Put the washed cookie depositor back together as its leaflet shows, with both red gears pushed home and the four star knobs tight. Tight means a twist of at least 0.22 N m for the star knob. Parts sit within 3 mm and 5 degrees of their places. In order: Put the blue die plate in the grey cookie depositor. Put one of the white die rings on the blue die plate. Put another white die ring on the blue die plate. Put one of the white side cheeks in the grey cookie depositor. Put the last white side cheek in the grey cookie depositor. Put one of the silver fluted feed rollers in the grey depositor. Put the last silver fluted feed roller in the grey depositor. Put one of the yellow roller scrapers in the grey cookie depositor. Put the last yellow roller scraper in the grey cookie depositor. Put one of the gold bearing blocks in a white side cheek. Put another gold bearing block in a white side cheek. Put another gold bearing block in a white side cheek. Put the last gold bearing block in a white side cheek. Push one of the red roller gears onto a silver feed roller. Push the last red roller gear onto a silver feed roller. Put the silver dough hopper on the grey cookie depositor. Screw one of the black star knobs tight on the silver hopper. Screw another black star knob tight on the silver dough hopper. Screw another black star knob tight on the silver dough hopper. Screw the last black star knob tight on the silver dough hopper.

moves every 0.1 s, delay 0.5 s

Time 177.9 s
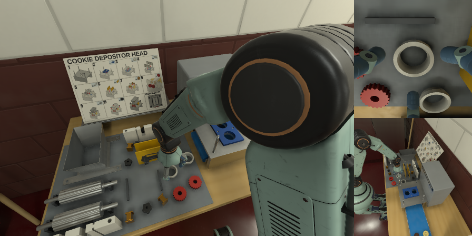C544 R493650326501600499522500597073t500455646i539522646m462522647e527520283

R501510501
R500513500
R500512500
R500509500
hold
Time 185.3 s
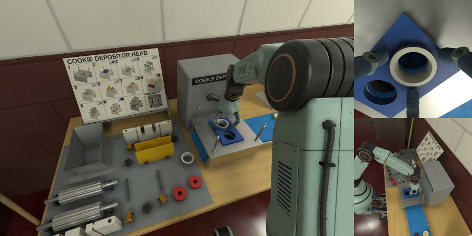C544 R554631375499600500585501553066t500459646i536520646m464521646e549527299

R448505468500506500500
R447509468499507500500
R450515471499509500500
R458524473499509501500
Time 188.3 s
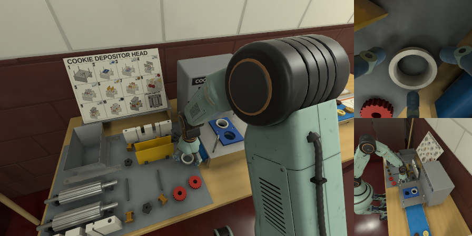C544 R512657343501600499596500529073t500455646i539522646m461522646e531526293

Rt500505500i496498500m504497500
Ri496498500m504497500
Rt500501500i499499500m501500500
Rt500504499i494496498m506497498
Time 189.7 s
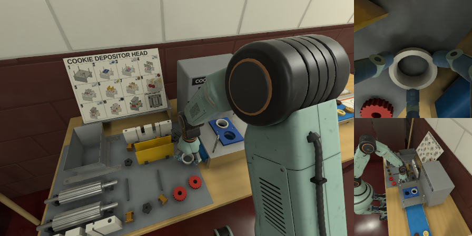C544 R512656342501600499596499529053t500466646i530517646m470517646e531526293

R526463527500508500500
R535465527500512500500
R543474521500515500500
R550483515500517500500
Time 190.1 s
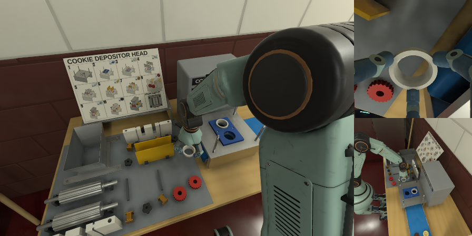C544 R513642345501600499596500529053t500466646i530517646m470517646e535521287

R553492508500517500500
R553497503500515500500
R546500499500513499500
R538502497500511499500
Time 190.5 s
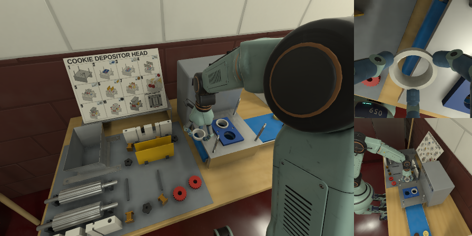C544 R525627357500600499599500515053t500466646i530517646m470517646e539519284

R529505497500510499500
R520507498500508499500
R510510499
R503512500500501500500
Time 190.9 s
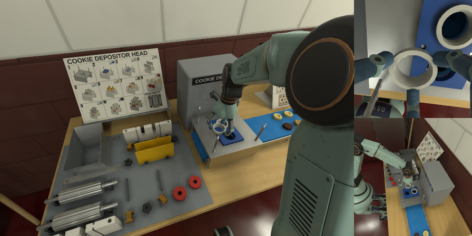C544 R548623359499600499600501491053t500466646i530517646m470517646e545518284

R500508500
hold
hold
hold
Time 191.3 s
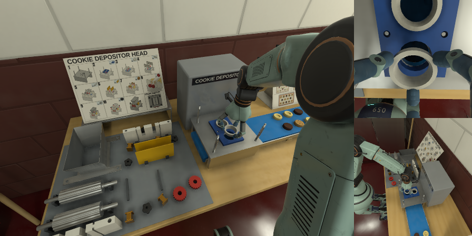C544 R559626358499600499597501478053t500466646i530517646m470517646e549518285

R500502500
R500504500
R500504500
R500504500
R500504500
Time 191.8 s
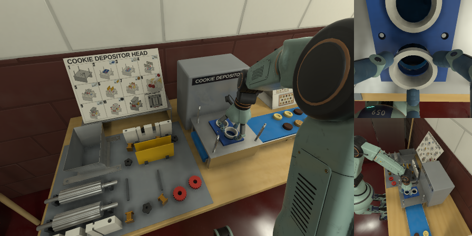C544 R559628358499600499597501478053t500466646i530517646m470517646e549519286

R500503500
R500503500
R500504500
R500503500
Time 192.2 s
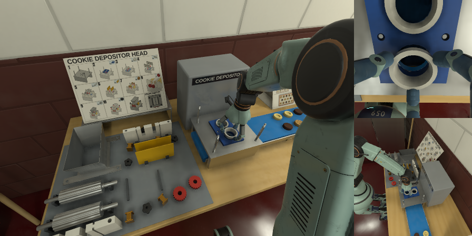C544 R559630358499600499597501478053t500466646i530517646m470517646e549519287

R500502500
hold
R500501500
hold
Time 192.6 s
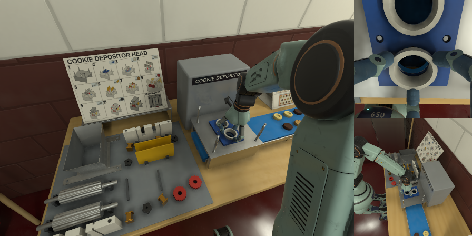C544 R559631358499600499597501478053t500466646i530517646m470517646e549520287

hold
hold
Rt500505498i493496498m506496498
Rt500499500i499500500m501500500
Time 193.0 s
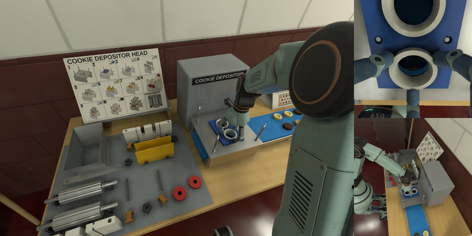C544 R559632358499600499597501478053t500466646i530517646m470517646e549520288

Rt500498500i502501500m498501500
Rt500496500i504502500m497502500
Ri503502500m497502500
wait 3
R500494500
R500482500
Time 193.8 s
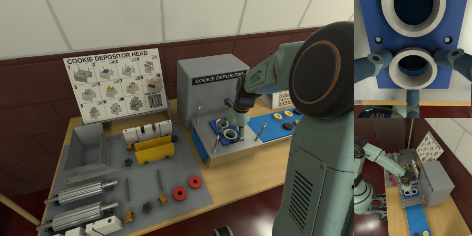C544 R559632358499600499597501478057t500463646i532518646m468518646e549520288

R496477495499496500500t500499500
R487482488499490500500i501500500
R475488480500484500500m499501500
R463491470500480500500
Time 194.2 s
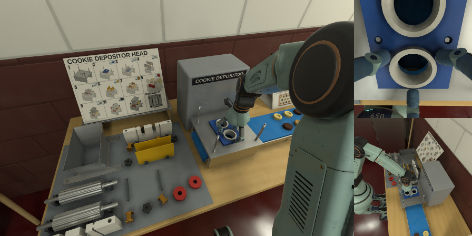C544 R559632358499600499597501478062t500461646i534520646m466519646e549520288

R453492463500477500500
R449494461500477500500
R448496461500477500500
R447497463500477500500
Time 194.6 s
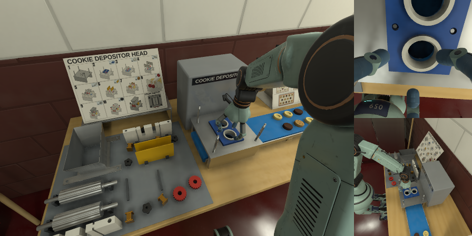C544 R556624355499600499599501487063t500460646i534520646m466520646e548517283

R446497463499477501500
R445499464499476501500
R445500465499476501500
R445501466499477501500
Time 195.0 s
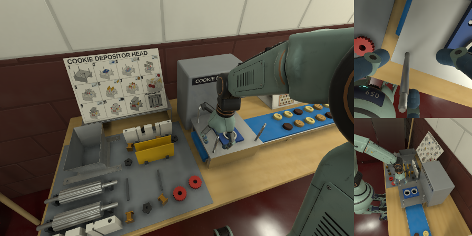C544 R536621339500600500598500521064t500460646i534520646m465520646e544512269

R443502466499477501500
R443503467499477501500
R443504468499477501500
R443504468499478501500
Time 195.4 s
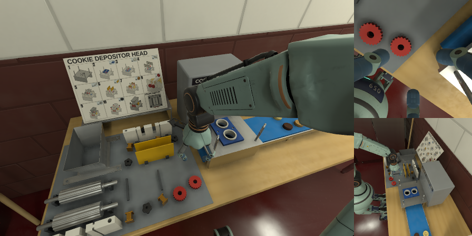C544 R512620324501600501584499554064t500460646i534520646m465520646e545509259

R442505468498478501500
R442505468498478501500
R443506469499478501500
R442507468500478501500
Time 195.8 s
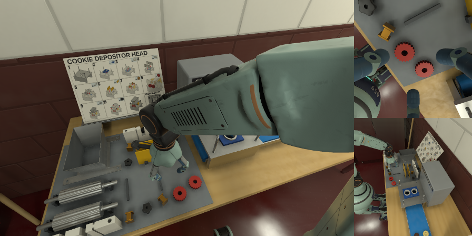C544 R488621309501600501561498579064t500460646i534520646m465520646e543510260

R443507469499479501500
R442508468499478501500
R444508469499479501500
R448508471499481501500
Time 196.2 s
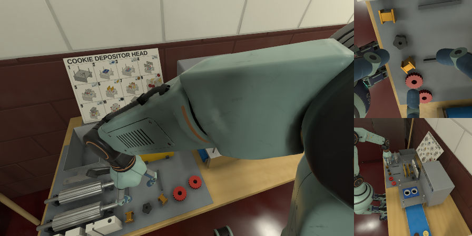C544 R464623296502600500531499595064t500460646i535520646m465520646e532512265

R457508476500482501500
R465508481500483501500
R476509487499487501500
R489512494499493500500
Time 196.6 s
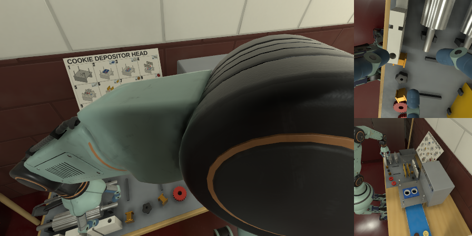C544 R440626282502600500499500600064t500460646i535520646m465520646e514518266

R497510499
R500505500
hold
hold
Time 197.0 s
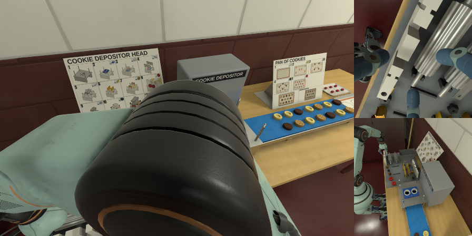C544 R422629273502600500473500596064t500460646i535520646m465520646e500526264

hold
R501502500
R502504499
R503505498
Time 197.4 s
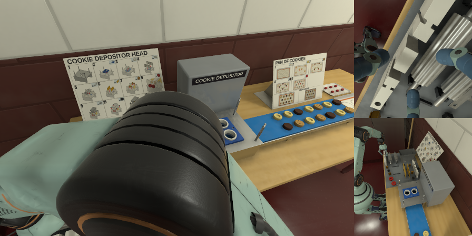C544 R421632272502600500470501595064t500460646i535520646m465520646e496528264

R503505498
R502510499
R500515500
R500515500
R500511500
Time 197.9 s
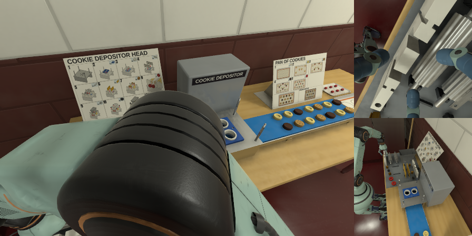C544 R421633271502600500470501595064t500460646i535520646m465520646e496528264

R501506500
hold
R500500500
hold
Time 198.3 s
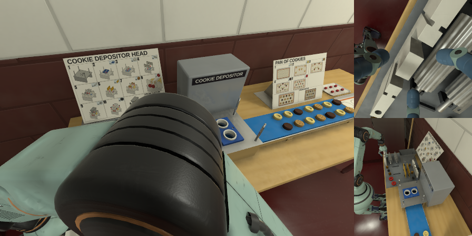C544 R422638271502600500470501595064t500460646i535520646m465520646e495529264

hold
hold
Rt500511500i490495500m509494500
hold
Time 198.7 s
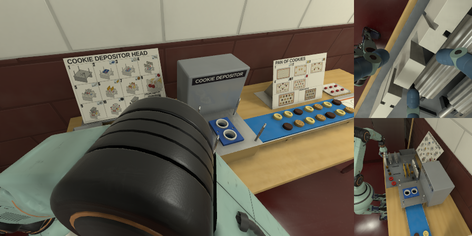C544 R422641271502600500470501595064t500460646i535520646m465520646e494530264

Rt500511500i490495500m509494500
Rt500511500i490494500m510495500
Rt500511500i490494500m509495500
Rt500511500i490494500m510495500
Rt500500499i496498500m505497500
Rt500505497i494496496m505496497
Rt500511494i488491492m511492493
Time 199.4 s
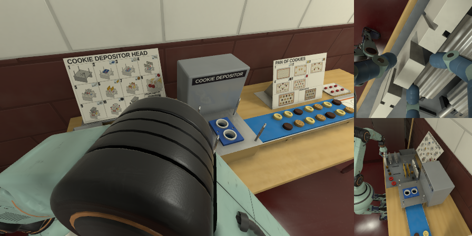C544 R422641271502600500470501595044t500471646i526515646m473515646e494530264

Rt500517492i484489489m515490490
Ri488490492m512491492
Rt500518492i491489494m509490494
Ri494489496m506490496
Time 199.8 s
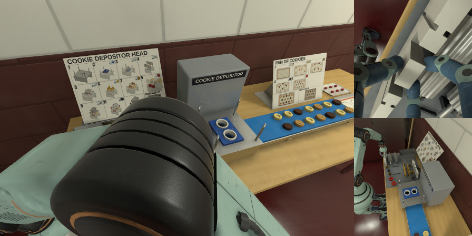C544 R422640271502600500470501595026t500478647i518511647m482511647e494530264

Ri494488495m505489496
Rt500517493i495487495
R500497500
R500494500t500517492i495487495m504488495
